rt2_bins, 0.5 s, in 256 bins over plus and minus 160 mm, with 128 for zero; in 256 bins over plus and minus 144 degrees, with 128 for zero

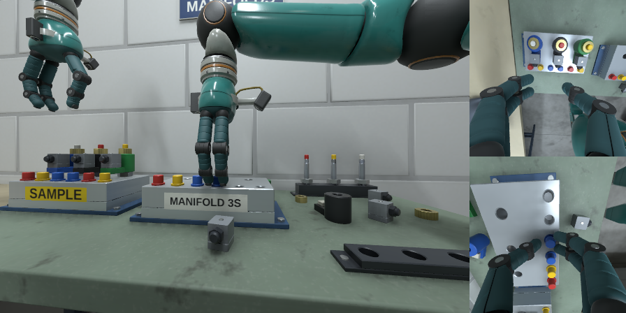R 435 62 77, 0 1 -100, -100 0 0, 18, tips 0 -18 145, 12 17 146, -12 17 146. L 463 397 218, 1 -1 -100, 0 -100 1, 44, tips 0 32 146, 12 -30 147, -12 -30 147. Base. Head 6 0. Camera 183 9 106, 99 10 0, 10 -99 0

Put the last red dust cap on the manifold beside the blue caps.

0 128 128 137 128 128 128 211 128 129 128 128 126 128 128 126 128 128 128 128 128 128 128 164 128 128 128 128 128 128 128 128 128 128 128 128 128 128
